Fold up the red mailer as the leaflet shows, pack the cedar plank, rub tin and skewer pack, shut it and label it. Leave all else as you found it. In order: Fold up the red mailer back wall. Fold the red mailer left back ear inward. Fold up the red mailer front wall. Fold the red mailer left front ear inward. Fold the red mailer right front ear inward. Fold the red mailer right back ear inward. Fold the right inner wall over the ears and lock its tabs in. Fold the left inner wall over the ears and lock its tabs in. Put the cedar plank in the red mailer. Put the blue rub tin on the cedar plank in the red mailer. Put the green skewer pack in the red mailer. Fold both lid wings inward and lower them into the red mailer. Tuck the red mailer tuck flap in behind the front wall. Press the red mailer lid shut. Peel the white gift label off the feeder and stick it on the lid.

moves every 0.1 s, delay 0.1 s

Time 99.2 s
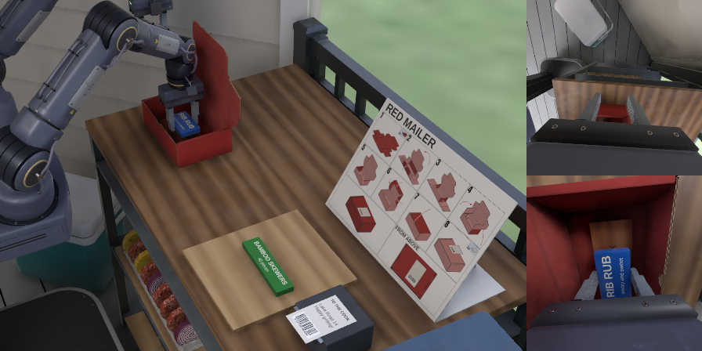C539 R448790663500600500413500452058e421686605 L425751719500600500588500547048e382676655

R500506499500500500515
R500504499
hold
R499499499
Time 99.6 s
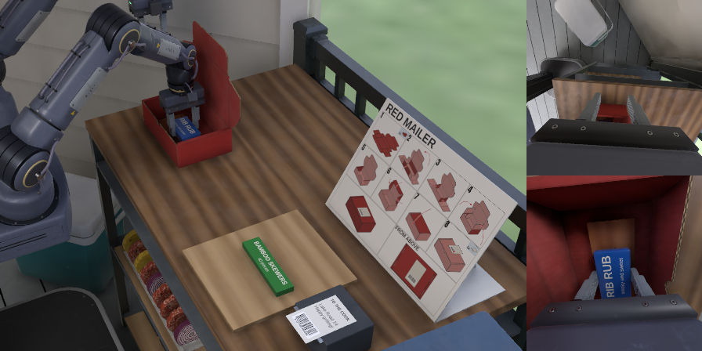C539 R449792663500600500413500452058e421687606 L425751719500600500588500547048e382676655

hold
hold
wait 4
R500500498
hold
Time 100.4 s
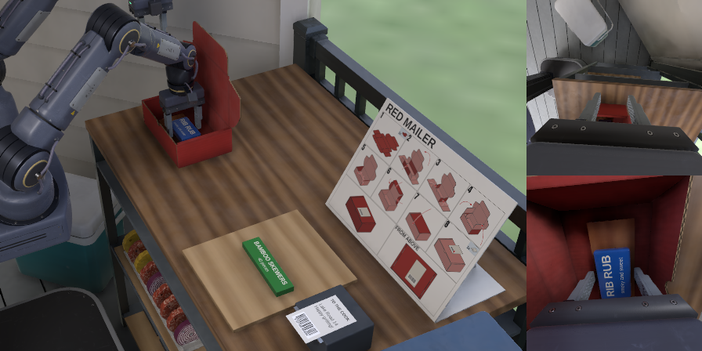C539 R449792663500600500413500451073e421687606 L425751719500600500588500547048e382676655

hold
R499499499
hold
R499496499
R499484499
R498470499
